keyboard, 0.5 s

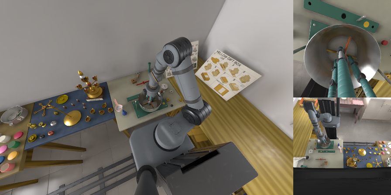R 28 738 433, -9 100 2, 12 -1 99, 41. Base. Head -22 58. Camera 822, 0 85 53, 100 0 0

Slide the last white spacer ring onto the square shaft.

> r33
